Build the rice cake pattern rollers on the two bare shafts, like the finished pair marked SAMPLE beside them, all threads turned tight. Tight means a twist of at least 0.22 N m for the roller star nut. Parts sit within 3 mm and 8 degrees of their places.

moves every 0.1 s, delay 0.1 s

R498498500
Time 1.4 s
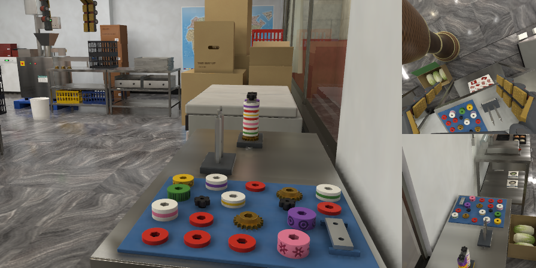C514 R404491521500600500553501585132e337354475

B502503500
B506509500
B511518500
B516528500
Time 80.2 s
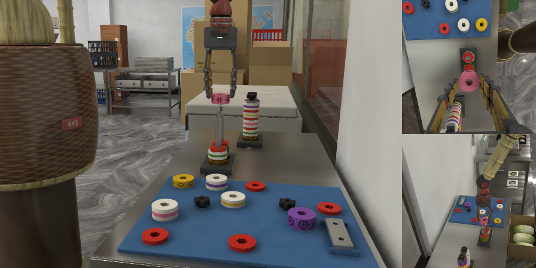C514 R511533513500600500402500518052e449378503

R499504500
R500511500500501500500
R499517500
R499519499500500500500
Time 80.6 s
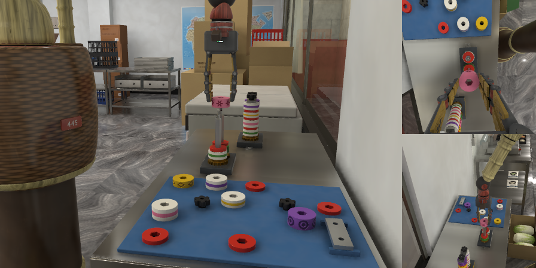C514 R512538514500600500402500519052e452381504

R498517499
R498516499
R498522500
R498531500
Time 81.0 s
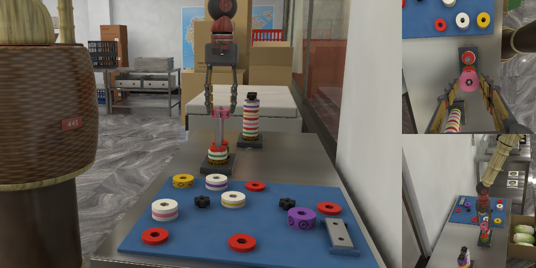C514 R512545513500600500402500519052e456385504

R499535500
R499533500
R499523500
R499512500
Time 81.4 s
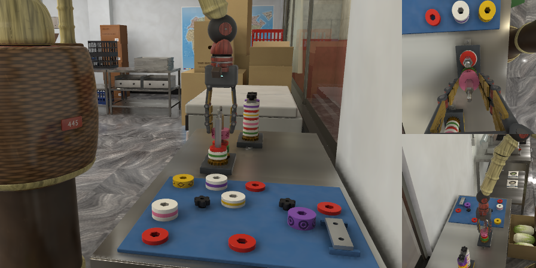C514 R512561513499600500402499519052e463396506

hold
R499499500
hold
hold
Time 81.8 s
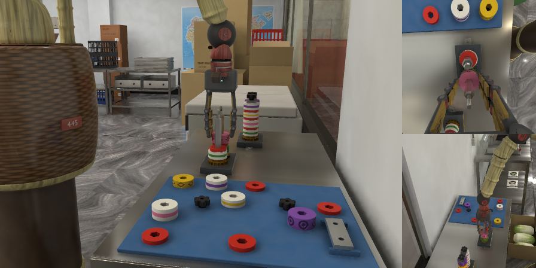C514 R512562513500600500402500519052e464399506

R499499500500500500513
hold
hold
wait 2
R497498499
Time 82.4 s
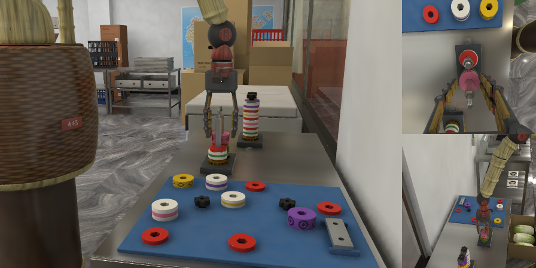C514 R512563514500600500402500519064e465399506

R497494499
R498487499
R499475500
R499461500
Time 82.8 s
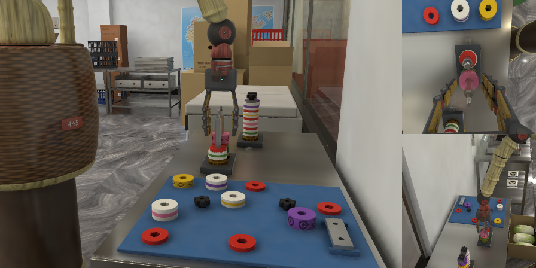C514 R512559513500600500402500519065e462395506

R497451496
R494449490
R490458478500502500500
R486473463500505500500
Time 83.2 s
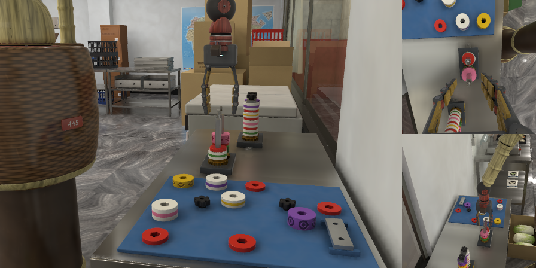C514 R510540511501600500402501519065e451380501

R482489452500507501503
R481500449500508501500
R481507449499507501500
R480511450499507500500
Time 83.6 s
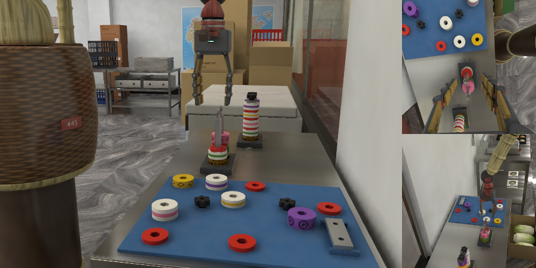C514 R504536493500600501404500528065e448377492

R479515451499507500500
R480517452499508500500
R481519452499508500500
R481520452499507500500
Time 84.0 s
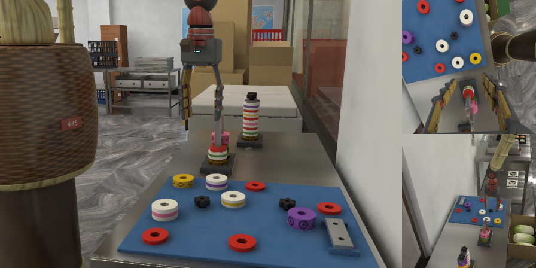C514 R495543470500600501408500539068e448380477

R481520452499507500500
R481520452499508500500
R481520452499508500500
R481520453499507500500
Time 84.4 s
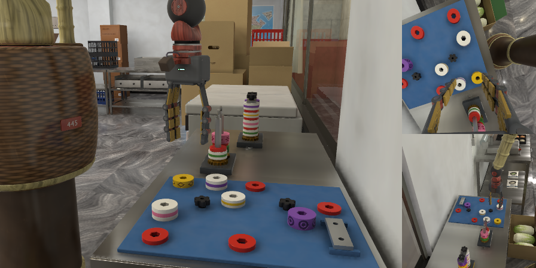C514 R488551452500600501412500548068e449385466

R481521454499507500500
R482523455499507500500
R485524462499506500500
R489525473
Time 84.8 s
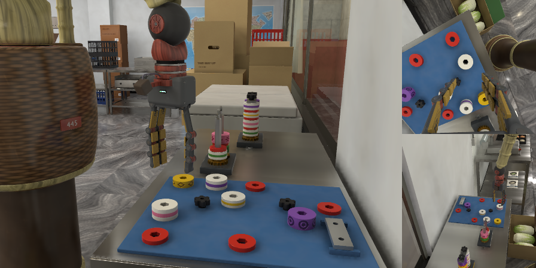C514 R480561432500600501418500557068e448393451

R493522484
R496516493
R498509498
hold
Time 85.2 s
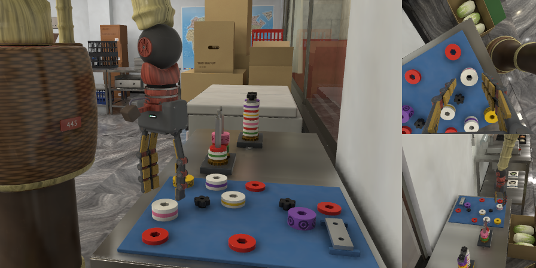C514 R477571424500600501419499559068e449402443

hold
hold
R499502500
R499506500
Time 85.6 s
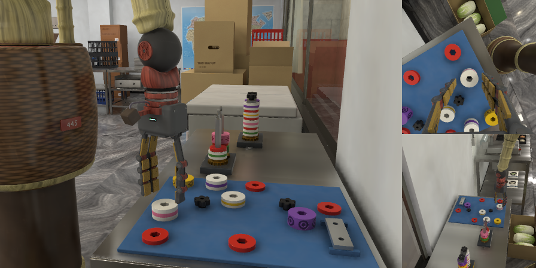C514 R477571424500600500419500559068e449402443

R499510500
R499512500
R498510500
R498505500
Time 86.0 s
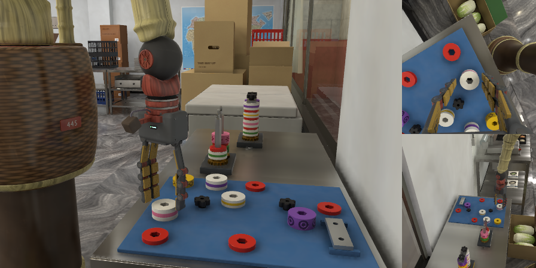C514 R477577424500600500419500559068e451407442

hold
R498499501
R499499501499500500460
R499499500499500500460
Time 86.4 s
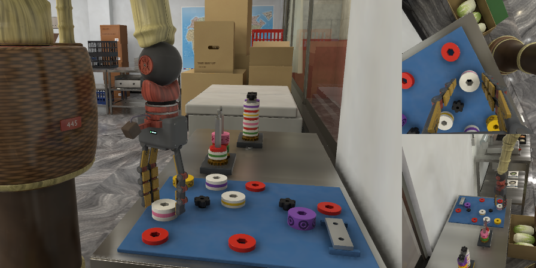C514 R477577424500600500420500559068e452408442

R499498500500500500460
hold
hold
R499499500500500500460
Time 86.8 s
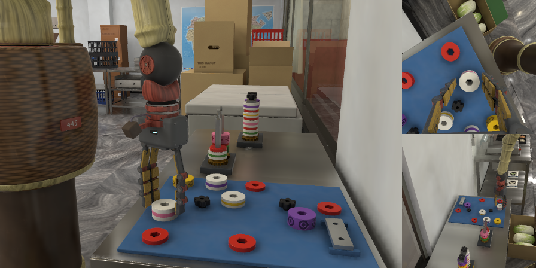C514 R477577424500600500419500559063e452407442

R499499500500500500460
R499499500500500500490
R499499500500500500490
R499499500500500500490
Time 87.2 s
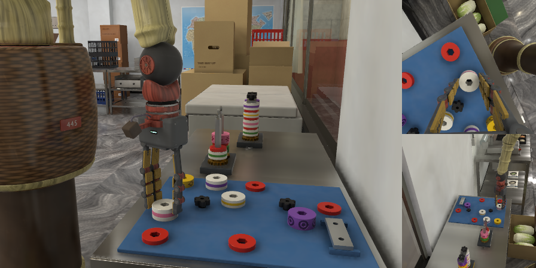C514 R477577424500600500419500559053e452408442

R499497500
R499491500
R499482501
R502469508500498499500
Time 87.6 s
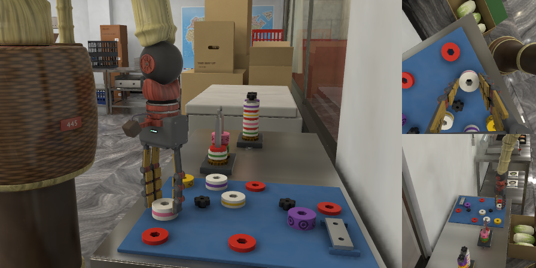C514 R477576424500600500420500559052e452406442

R506460519500497500500
R511461532500495500500
R515467541501493500500
R518471545501492500500
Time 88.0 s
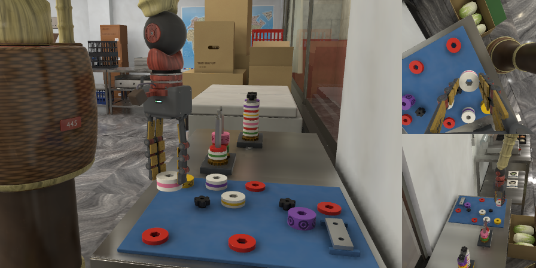C514 R481560434501600499416501554052e448391455

R519472546501492501500
R518472546501492500500
R517471546501492500500
R516470546501492500500
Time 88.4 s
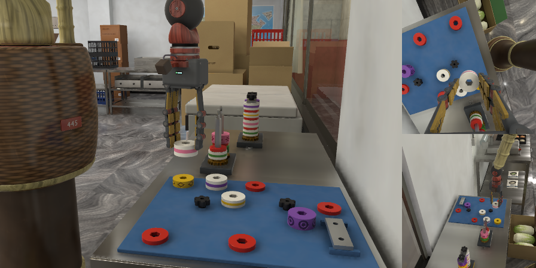C514 R490548453500600499410501544052e448382470

R516471546501492500500
R517472546501492500500
R518475547502492500500
R519480549502492500500
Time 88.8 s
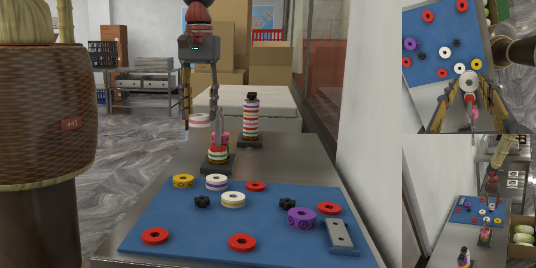C514 R497538471500600498406501534052e446377481

R519486549501492500500
R518493546501492500500
R515497540501494500500
R510499528501496499500
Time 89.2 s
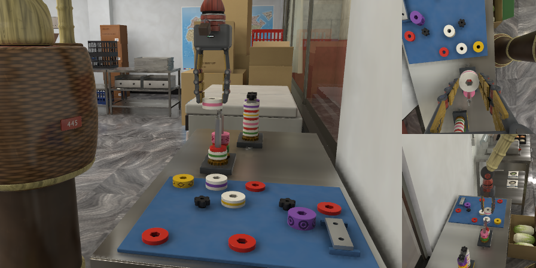C514 R505532491500600499403500523052e447375492

R504500515501497499500
R501499505
R499498501
hold
